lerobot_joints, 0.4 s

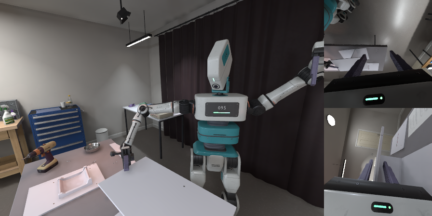R joints 69 85 -121 74 54 63 -59, 501 -518 235, 90 44 0, 0 -1 -100, 39. L joints 160 48 -113 70 126 -114 -2, 406 336 663, 30 -17 -94, 49 87 0, 90. Torso joints 401. Base. Camera 1053 -215 703, -96 -19 -22, -19 98 -3
{"right_j1.pos": 68.9, "right_j2.pos": 85.0, "right_j3.pos": -120.8, "right_j4.pos": 73.5, "right_j5.pos": 54.5, "right_j6.pos": 62.9, "right_j7.pos": -59.3, "right_grip.pos": 31, "left_j1.pos": 159.5, "left_j2.pos": 48.1, "left_j3.pos": -112.7, "left_j4.pos": 70.0, "left_j5.pos": 126.0, "left_j6.pos": -113.5, "left_j7.pos": -1.8, "left_grip.pos": 70, "t1.pos": 401.2, "forward.pos": 0.0, "left.pos": 0.0, "turn_left.pos": 0.0}

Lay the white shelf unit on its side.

{"right_j1.pos": 68.9, "right_j2.pos": 85.0, "right_j3.pos": -120.8, "right_j4.pos": 73.4, "right_j5.pos": 54.5, "right_j6.pos": 63.0, "right_j7.pos": -59.3, "right_grip.pos": 0, "left_j1.pos": 159.5, "left_j2.pos": 48.0, "left_j3.pos": -112.7, "left_j4.pos": 69.9, "left_j5.pos": 126.0, "left_j6.pos": -113.5, "left_j7.pos": -1.8, "left_grip.pos": 70, "t1.pos": 401.1, "forward.pos": 0.0, "left.pos": 0.0, "turn_left.pos": 0.0}
